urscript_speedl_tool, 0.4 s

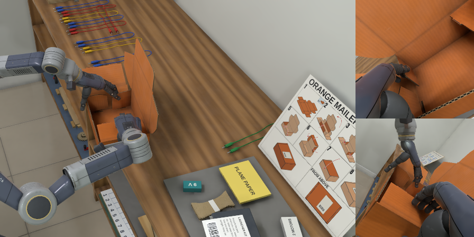R -137 1047 1116, -12 89 45, -23 -46 86, 57, tips 15 11 124, 21 84 125, 4 83 125, -12 83 121, -28 86 109. L -239 1074 1308, 6 100 2, -92 6 -38, 96, tips 14 8 124, 20 -123 116, 5 -118 121, -12 -114 118, -28 -112 97. Base. Camera 1925, 3 65 76, 100 -4 0

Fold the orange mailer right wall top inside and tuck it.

speedl(in_tool([-0.013, -0.012, 0.041, 0.43, 0.03, -0.10]), a=5) # right
rq_move(103) # right
set_thumb([0.000, 0.000, 0.000]) # right
set_index([0.000, -0.003, 0.000]) # right
set_middle([0.000, 0.000, 0.000]) # right
set_ring([0.000, 0.000, 0.000]) # right
set_little([0.000, 0.000, 0.000]) # right
speedl(in_tool([-0.001, 0.000, 0.000, 0.00, 0.00, 0.00]), a=5) # left
rq_move(0) # left
set_thumb([0.000, 0.000, 0.000]) # left
set_index([0.000, 0.000, 0.000]) # left
set_middle([0.000, 0.000, 0.000]) # left
set_ring([0.000, 0.000, 0.000]) # left
set_little([0.000, 0.000, 0.000]) # left
set_base([0.000, 0.000, 0.000])
